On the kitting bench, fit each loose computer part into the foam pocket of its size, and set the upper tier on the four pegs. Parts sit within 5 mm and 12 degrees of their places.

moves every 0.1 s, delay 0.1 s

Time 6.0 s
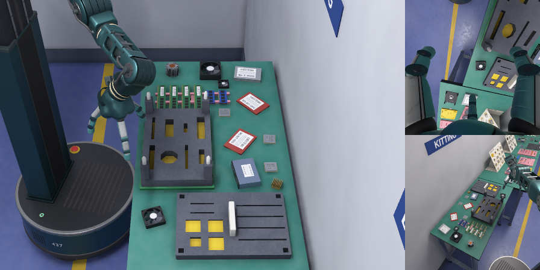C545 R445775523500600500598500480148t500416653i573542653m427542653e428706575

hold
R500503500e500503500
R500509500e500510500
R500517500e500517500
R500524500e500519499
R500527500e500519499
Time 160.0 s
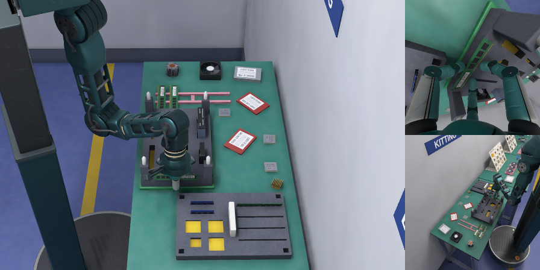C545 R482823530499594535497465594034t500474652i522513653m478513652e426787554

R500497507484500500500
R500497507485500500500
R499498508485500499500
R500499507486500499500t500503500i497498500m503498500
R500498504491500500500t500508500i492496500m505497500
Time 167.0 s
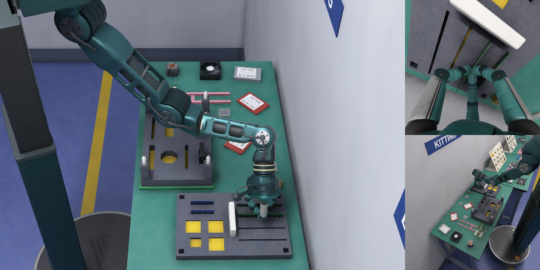C545 R544828497501600495498505600001t500488652i506504652m494503652e481763537

hold
R500502501
R500503501
R499504501
hold
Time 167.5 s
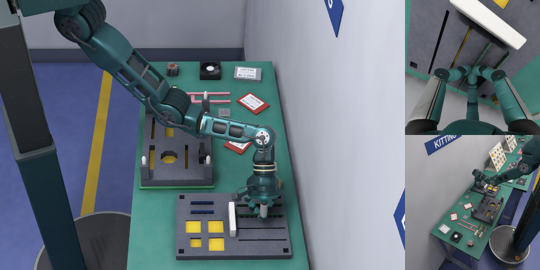C545 R544828497501600495497505600001t500488652i506503652m494503652e481763537

hold
R500503501500500501500
R500501500
R500499499
hold
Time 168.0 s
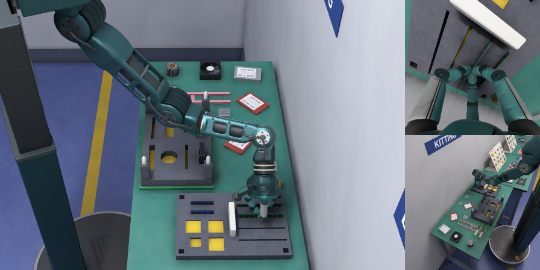C545 R544828497500600495497505600001t500488652i506503652m494503652e481762537

R499500501
R499500502
R500500503
R500501501
R500501499
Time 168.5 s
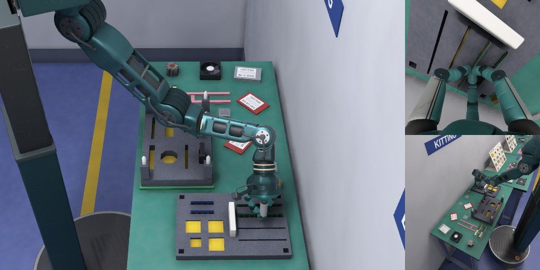C545 R544828498500600495497505600001t500488652i506503652m494503652e481763538

R500502499
R500504499
hold
hold
Rt500508496i490494494m510494494
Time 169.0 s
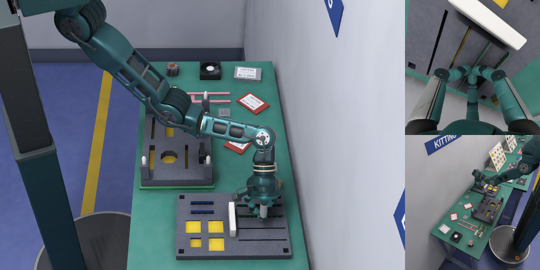C545 R544829498500600495497505600001t500488652i506503652m494503652e481762537

Rt500503499i496498498m504498498
Rt500499500i501500500m499500500
Rt500499500
Rt500499500i502501500m498501500
Rt500498500i502501500m498501500
Rt500496499i505503500m495503500
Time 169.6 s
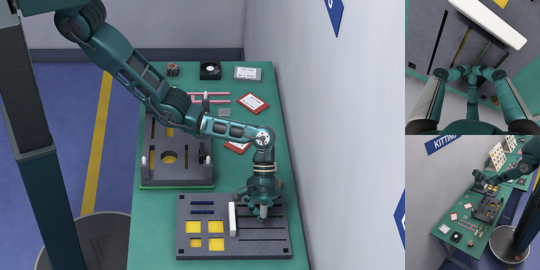C545 R544829498500600495497505600005t500486653i507504652m492504652e481762537

Rt500493499i511506500m491505500
Rt500495500i512507501m489506501
Rt500499500i511506501m490506501
Rt500501501i508505502m492505502
R500498500
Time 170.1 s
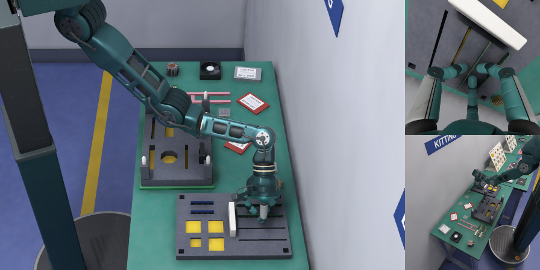C545 R544829498500600495497505600024t500480652i518510651m483510652e481762537

R500494500500499500500t500496500i507504501m493504501
R499478503500496500500t500490500i508504500m492505500
R497460507500492501500t500490500i505503500m495503500
R491454517500489501500i502501500
R485458527501487501500
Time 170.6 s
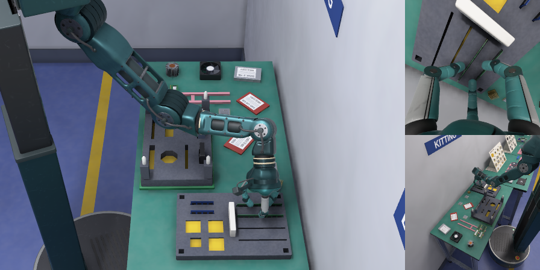C545 R543817500501600495489505599044t500471653i527516653m474515653e477767540

R481468536501486502500
R478477542501485502500
R476486546501485502500
R475492547501486502500
R475497548501486502500
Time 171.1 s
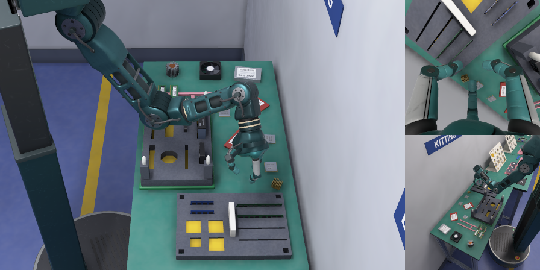C545 R532803521500600496464504593045t500470653i527515653m473515653e466776549

R475499549501485502500
R474500549501485502500
R475501549501486502500
R475501549501486502500
R475501548502486502500
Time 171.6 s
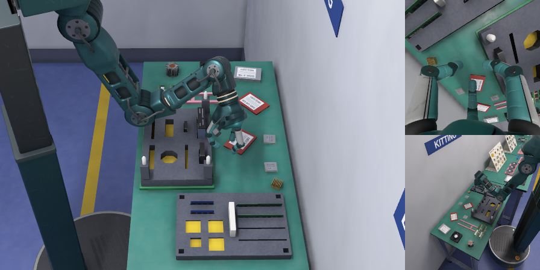C545 R519802544499600496442503582045t500470653i527515653m473515653e455781557

R475500548502486502500
R475500548501485502500
R475500548501485501500
R475501548502486501500
R475501549502486501500
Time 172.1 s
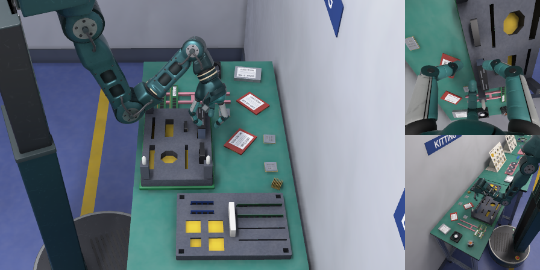C545 R504802573498600497421500561045t500470653i527515653m473515653e443784564

R475501549502486501500
R475500548502485501500
R475500548502485500500
R475501549502485500500
R475503549502486501500
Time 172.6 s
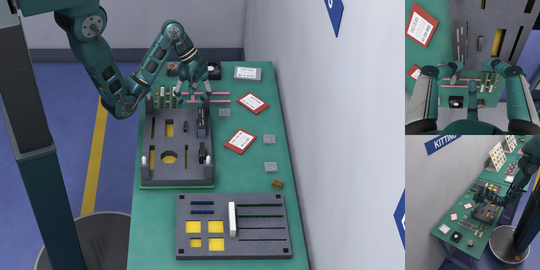C545 R491802598498600498407499537045t500470653i527515653m473515653e438785570

R475507548502486502500
R476511547501487503500
R478520543501487503500
R481529539502486502500
R486536528502487501500
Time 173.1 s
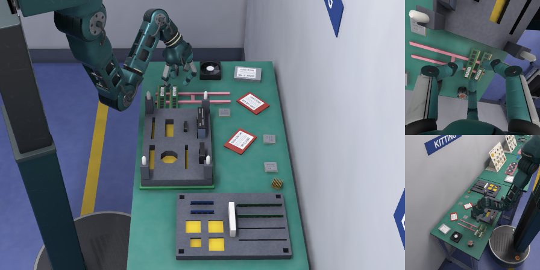C545 R478809623495600498401495512045t500470653i527515653m473515653e435784576

R491537517502489501500
R495532509502492501500
R499525503502496500500
R500515500
hold
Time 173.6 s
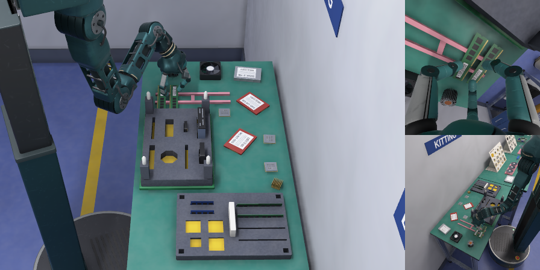C545 R474825630494600499400494497045t500470653i527515653m473515653e432785573

R500501500500500500500
hold
hold
R502503500
R503507500
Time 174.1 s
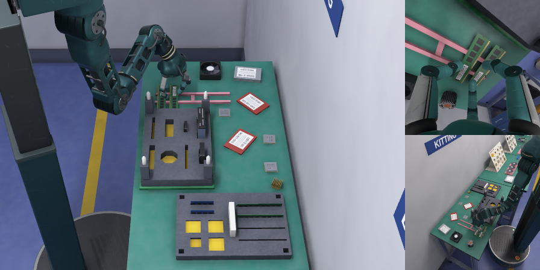C545 R474827630494600500400494497045t500470653i527515653m473515653e432785572

R502511500
R501512500
R500510500
R500506500
R500503500
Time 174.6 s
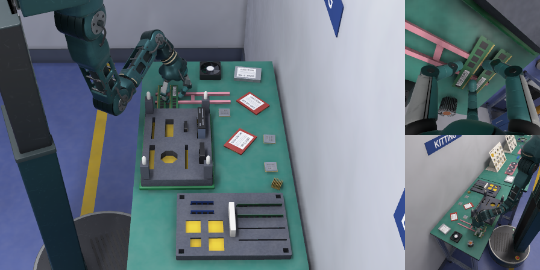C545 R475832630494600500400494497044t500470653i527515653m474515653e432785572

hold
hold
Rt500505500i496498500m504498500
Rm505497500
Rt500505500
Rt500504500i495497500m505497500
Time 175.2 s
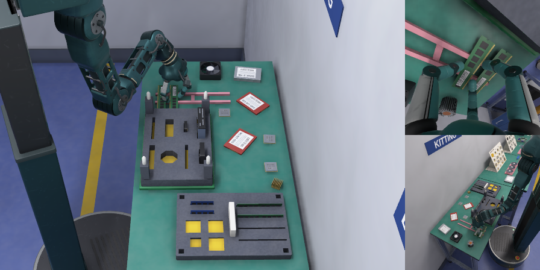C545 R475832630494600500400494497040t500474653i526515653m474515653e432785572

Ri495497500m505497500
Rt500502499i496498498m504498498
Rt500504498i493496497m507496497
hold
Rt500505499i494497498m507496498
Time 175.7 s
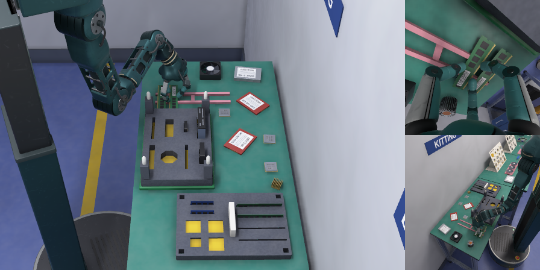C545 R475832630494600500400494497034t500477652i523513652m477513652e432785572

R501501499t500505499
R501500499
R500499500
R500497500
R500493500
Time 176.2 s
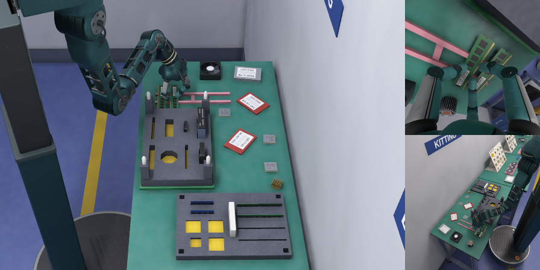C545 R475831630494600500400494497027t500479652i519511651m480511652e432785572

R500489500
R500485500
R500485500
R500491500
hold
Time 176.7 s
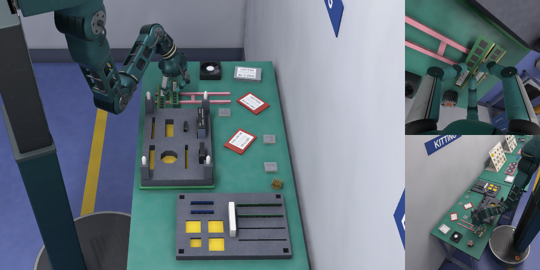C545 R475825630494600500400494497027t500479652i519511651m481511652e432785573

hold
R501482495500505500500
R501464488500511499500
R502465476500516499500
R502476464499518500500
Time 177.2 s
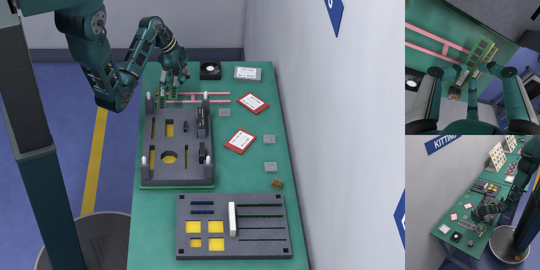C545 R475814625495600501401495511027t500479652i519511651m481511652e433784574

R503486455500519499500
R504493450501519497500
R503498448501519496500
R503500447501519496500
R504501448500519497500
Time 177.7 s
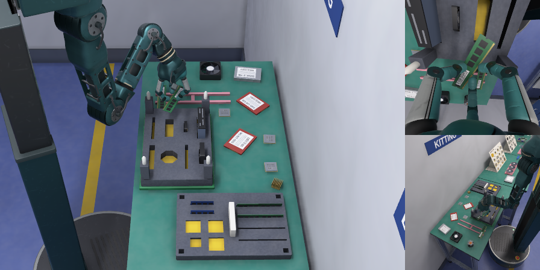C545 R477810598501600505411499545027t500479652i519511651m481511652e427787559

R504501450500519498500
R504500452500519498500
R504500453499519499500
R504500454499519500500
R503500455499519501500
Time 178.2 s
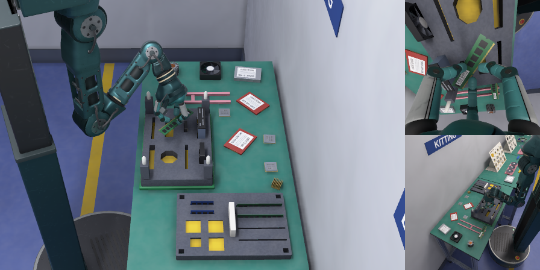C545 R480810572505600504432500574027t500479652i519511651m481511652e418787552

R504500456499519502500
R504501456500519502500
R504501456500519502500
R504501456500519502500
R504502457500519503500
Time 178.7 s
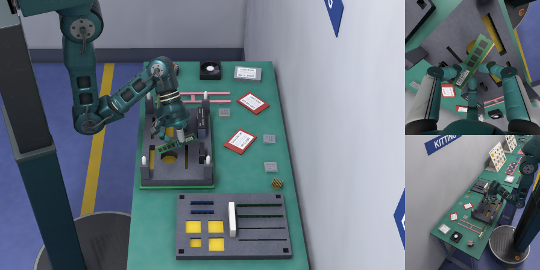C545 R481810549502600505463497593027t500479652i519511651m481511652e418787554

R504506459500519503500
R504515463500519502500
R504523468500518502500
R502526480500513501500
R502523491500508500500
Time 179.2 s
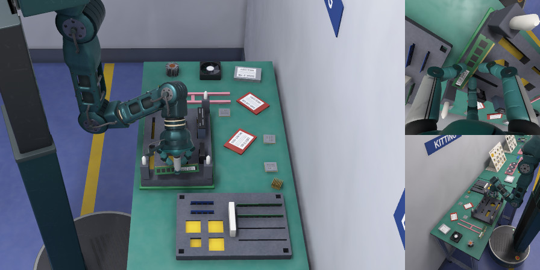C545 R483817531500600506493494600027t500479652i519511651m481511652e423787555

R501517497
R500510499
Rt500500499i501500500m501500499
Rt500494500i505503501m496503500
Rt500491501i508505502m492504501
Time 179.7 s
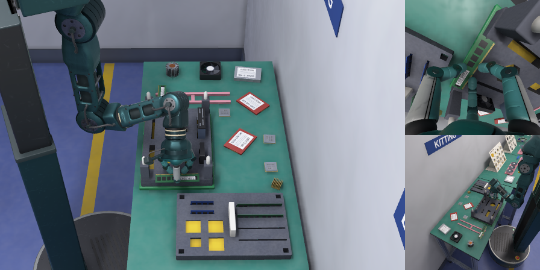C545 R483823530501600506497494600028t500478651i519511651m481511651e421787555

Rt500490501m492505501
Rt500492501i505503501m494504501
Rt500497500i505503501m497501501
R500501501i505503501
Rt500501500i505503501
hold
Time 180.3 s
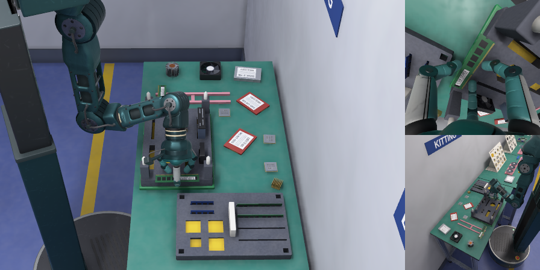C545 R483824530500600506497494600046t500468653i527516652m473516653e421787555

R500501500i504502501
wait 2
R500495498504500500500t500505500i497498500m505497500
R500490497509500500500i496498500
R500490495513500500500t500505500i495497500
R500495493515500501500i496497500
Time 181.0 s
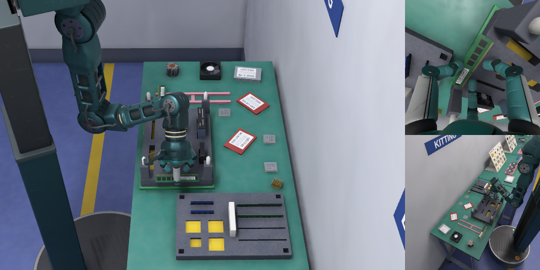C545 R483821530500599515497485599039t500473653i526515653m477513653e425787555

R500498492516500501500t500504499i496498499m505497499
R500500492517500501500t500501500i498499500m501500500
R500501493516500500500
R499504493516500499500m498501500
R500508494514500500500t500499500
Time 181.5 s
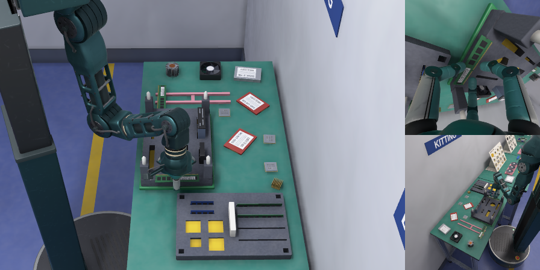C545 R483821527499590544497456590033t500475652i522513653m479512652e432786549

R500511496511500501500
R500510500
R500507504501500500500
R500504507
R499501508499500500500
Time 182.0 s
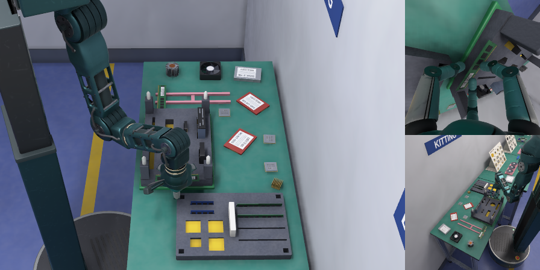C545 R483825527499583556498444583034t500475652i522513652m478513652e433786547

R500498507493500500500
R500496505487500500500
R500494505484500500500
R500493506484500499500
R500494506484500499500
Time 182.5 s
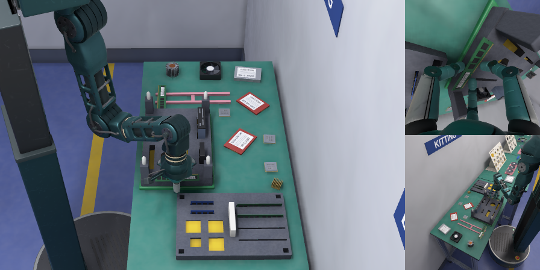C545 R483823529499592539497461592035t500474652i522513653m478513652e428787553

R499496507485500500500
R500497507485500500500
R500498507484500499500
R500499507484500499500
R500499507486500500500t500503500i497498500m502499500
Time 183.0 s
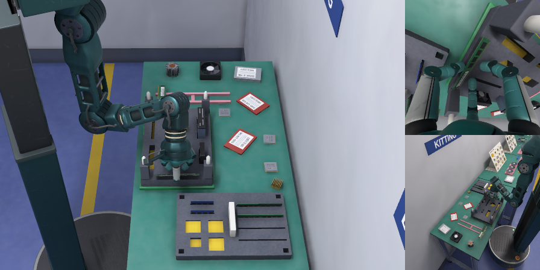C545 R483821532500599510497490599034t500474652i522513653m478513652e421787555

R500497505492500500500t500508500i492496500m507496500
R500496502497500500500t500502500i498499499m501499500
R500496500t500505498i494496497m506496498
R500497500t500504500i496498500m503498500
R500498500i497499501
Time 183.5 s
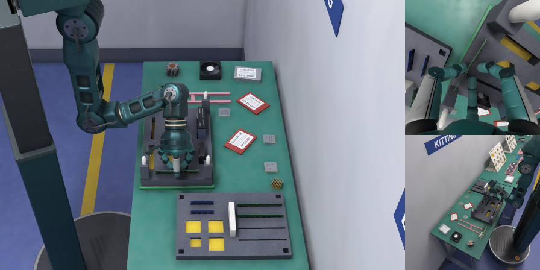C545 R483820533500600499497501600022t500480652i516509651m483510652e421787555

Ri498499501m502499501
Rt500501500m501499500
Rt500505498i494496497m506496497
Rt500505500i496498500m504498500
hold
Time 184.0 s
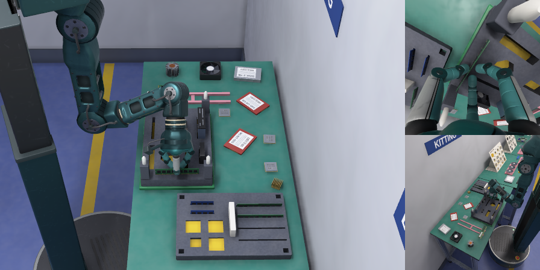C545 R483819533500600499497501600011t500486651i512507651m488507651e421787555

Rt500503501i498499501m502499501
Rt500504501i497498501m503498501
Rt500499500i496498500m504498500
Ri495497500m504497500
Ri494497499m506497499
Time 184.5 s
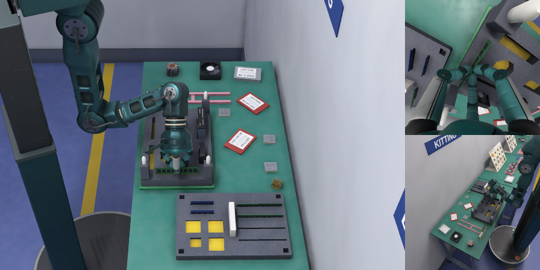C545 R483819533500600499497501600005t500488653i509505653m491505653e421787555

Rt500504498i497498498m503498498
Rt500509497i494496495m506496495
Rt500512495i489494492m511494492
Rt500512495i488493492m512493492
hold
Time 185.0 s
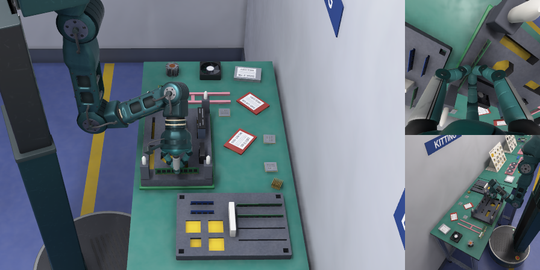C545 R483819533500600499497501600000t500489653i506504652m494504651e421787555

R500498500
R499493499
R498476494498498497500
R498461488496496495500
R502455481493496495500
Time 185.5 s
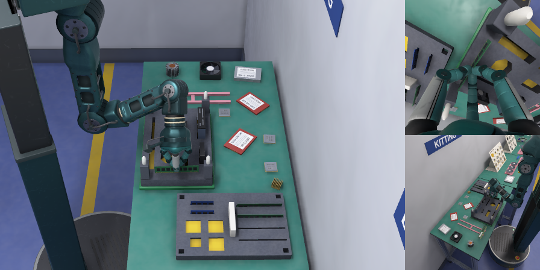C545 R482812532503600497495503600000t500490653i506503652m494504651e423787555

R508457475492496495500
R517463470494498497500
R525470467496500500500
R532478465499501501500
R536484464501502502500
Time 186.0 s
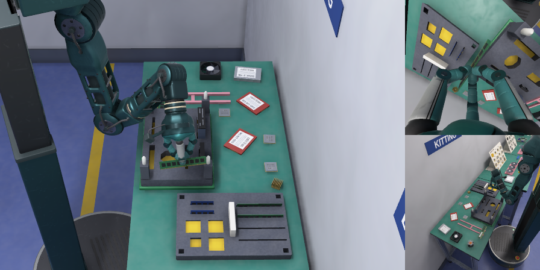C545 R491792516509599488492513599000t500490653i506503652m494504651e443785550

R539489465504503503500
R541493467506503503500
R543497469506504504500
R545501472506504504500
R547505476504502502500
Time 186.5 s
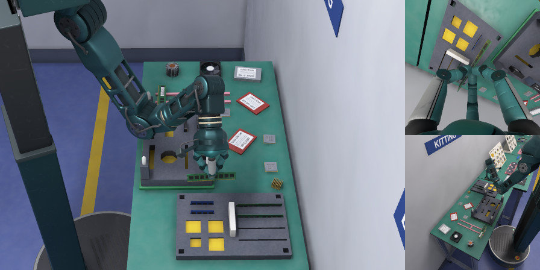C545 R510788500502600496496504600000t500490653i506503652m494504651e463775538

R547510479
R546517482
R544525486
R538534493
R531541499499501498500
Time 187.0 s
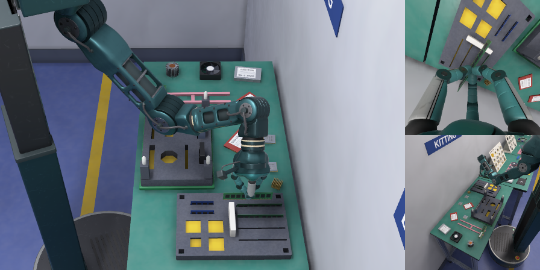C545 R537797488499600500498500600000t500490653i506503652m494504651e481760530

R521546502
R511546504
R504537504
R501527503
R500515502
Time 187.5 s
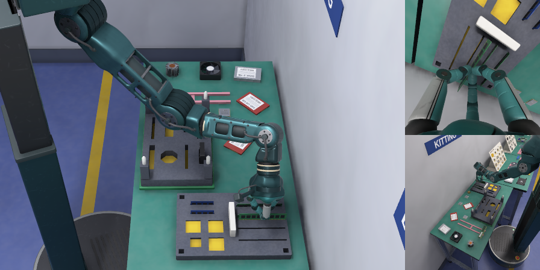C545 R544818488500600500499500600000t500490653i506503652m494504651e483758531

hold
R500501501500500500500
hold
hold
R500500500
R501500499503500500500
